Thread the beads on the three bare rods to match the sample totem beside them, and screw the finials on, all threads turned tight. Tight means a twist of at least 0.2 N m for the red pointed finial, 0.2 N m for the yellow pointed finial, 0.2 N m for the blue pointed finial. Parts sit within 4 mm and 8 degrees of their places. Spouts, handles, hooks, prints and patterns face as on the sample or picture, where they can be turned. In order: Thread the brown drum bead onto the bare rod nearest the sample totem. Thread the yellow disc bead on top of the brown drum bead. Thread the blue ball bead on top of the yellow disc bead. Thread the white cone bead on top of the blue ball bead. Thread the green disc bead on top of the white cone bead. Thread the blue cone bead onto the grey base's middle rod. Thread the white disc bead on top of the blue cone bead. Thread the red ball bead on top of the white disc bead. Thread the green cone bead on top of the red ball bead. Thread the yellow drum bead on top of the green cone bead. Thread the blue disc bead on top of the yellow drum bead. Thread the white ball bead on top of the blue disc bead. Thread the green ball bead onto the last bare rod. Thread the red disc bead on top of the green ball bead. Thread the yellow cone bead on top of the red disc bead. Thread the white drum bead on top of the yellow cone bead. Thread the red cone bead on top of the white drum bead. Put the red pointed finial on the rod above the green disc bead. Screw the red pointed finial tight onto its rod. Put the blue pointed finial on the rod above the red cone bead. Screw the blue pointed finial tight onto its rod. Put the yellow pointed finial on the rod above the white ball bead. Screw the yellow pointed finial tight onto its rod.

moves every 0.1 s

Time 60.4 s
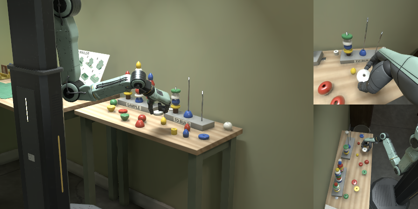C517 R508657763492590543599500517029t520521649i520585650m508552583r487548574e401629749

R531457507500514500500i502482496m500500496r500501497
R532458507500514500500m500500496r500501497
R533459508500515500500
R533460509500515499500m500501497r500501497
R533460511500514499500
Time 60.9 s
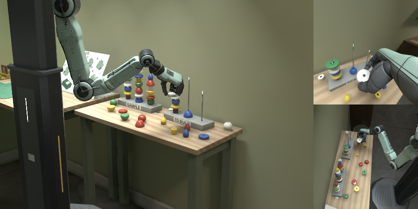C517 R527635767505590543599500489029t520521649i520585650m508553577r487550569e416627748

R533460512501514500500
R532460514500513500500m500501499r500502498
R530462516500511499500
R523468516500507499500
R514477514500504500500
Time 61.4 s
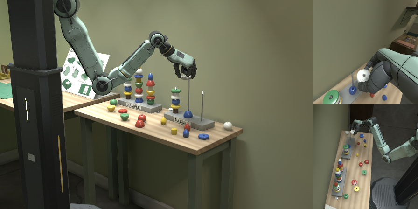C517 R542615775513590542595500470030t520521649i520585650m508554576r487552567e437621752

R506487509
Rt503520496i502482496
hold
hold
R503500507
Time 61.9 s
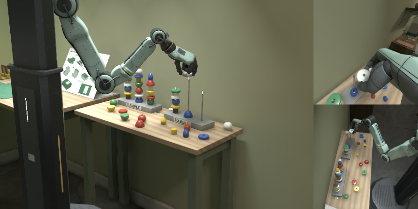C517 R543613777513590542595500469030t521521649i519586650m508554576r487552567e440620753

R506500515500500501500
R507501519
R506502519500500501500
R504503514501500501500
R502503507
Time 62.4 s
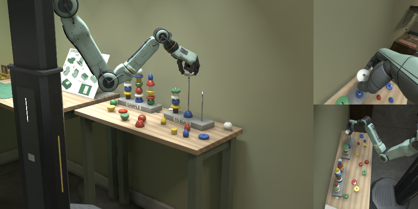C517 R547615786511590542595502469030t521521649i519586650m508554576r487552567e443618757

R501505502
R500506500500500500500
R500507500
R500509500
R499516500
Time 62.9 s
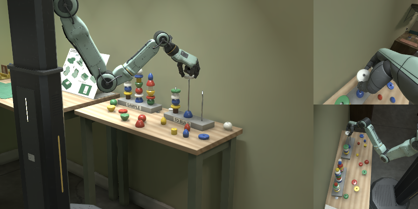C517 R547619786511590542595502469030t521521649i519586650m508554576r487552567e442619757

R499525500
R500536500
R500544500
R500548500
R500548500
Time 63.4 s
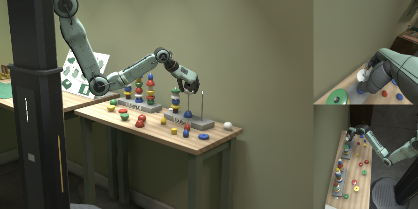C517 R547642786511590542595503470030t521521649i519586650m508554576r487552567e432623755

R500547500
R500546500
R499539500
R499529500
R499515500
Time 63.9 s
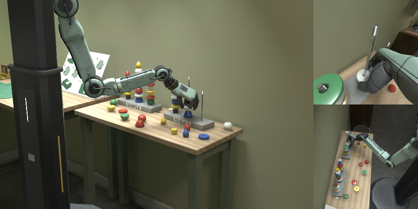C517 R547663786511590543595503470030t521521649i519586650m508554576r487552567e426625754

R500504500
hold
hold
R500499500500499500500t500510499i501491499
R500499500500498500500t501500500i500499500
R500500500500497500500t500499500i500501500
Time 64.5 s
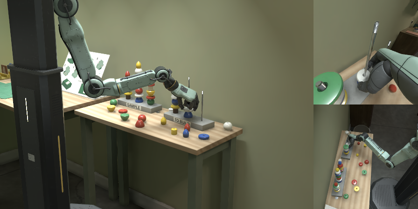C517 R547663786511590543596502471031t520520649i519587650m508554576r487552567e426625754

R500500500
R500500500500498500500t500499500i500501500
R500499498500497500500
R497497489t500495500i500505500m500500501r500500501
R493494480t499493500i500510500m500499506r500498505
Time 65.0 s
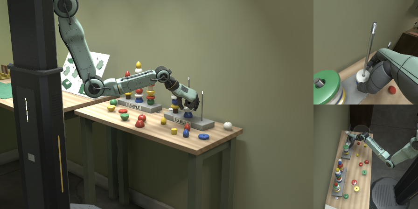C517 R546662784509590543597502475035t521517649i519589650m508554576r487552567e426625753

R488492475500499501500t499493500i500510500m500498509r500498506
R485491474500497500500t499497500m500498509r500499506
R476495482500492500500t499500500m500500507r500499506
R468498491500487500500t500501500r500499506
R466501498500484500500m500500503r500498505
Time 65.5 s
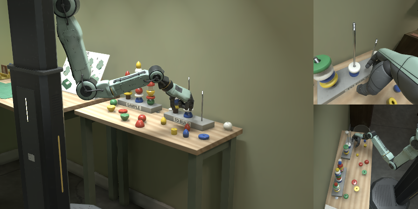C517 R535659774504590544599502486044t519512649i519599650m508553588r487549577e418627750

R467502503500482500500
R469503506500482500500
R471504508501482500500
R473504509501482500500
R473504509500482500500
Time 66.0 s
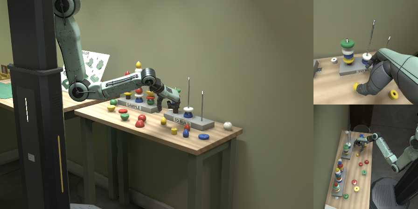C517 R517661777491590543598501520044t520512649i519599650m508552590r487548580e410628749

R473504510500482500500
R473505511500482501500
R472506511501482501500
R471506512501483500500
R469507514500483500500
